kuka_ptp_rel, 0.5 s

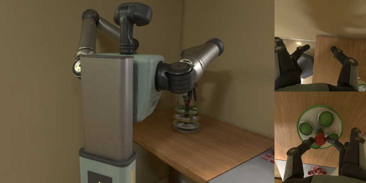R joints 113 19 -119 75 -74 26 155, 627 -158 193, 0 1 -100, 98 -19 0, 31, tips 0 -26 145, 23 87 141, 0 23 146, -23 81 145. L joints 148 21 -138 122 -73 18 -40, 498 277 299, 24 44 -87, 87 -49 0, 59, tips 0 40 145, 23 -101 131, 0 -38 147, -23 -102 129. Torso joints 719. Base. Camera -836 -468 582, 88 41 -22, 42 -91 1

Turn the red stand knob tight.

R: PTP_REL {A1 2.63, A2 -1.14, A3 -4.91, A4 1.50, A5 4.35, A6 2.85, A7 -24.37}
R: GRIP(42.3)
R: SET_thumb({thumb_x 0.0, thumb_y -8.2, thumb_z 1.1})
R: SET_index({index_x 0.0, index_y 5.1, index_z -3.1})
R: SET_middle({middle_x 0.0, middle_y 6.5, middle_z 0.2})
R: SET_ring({ring_x 0.0, ring_y 7.2, ring_z -5.2})
L: PTP_REL {A1 0.09, A2 0.02, A3 0.02, A4 0.02, A5 -0.04, A6 0.07, A7 -0.04}
L: GRIP(59.7)
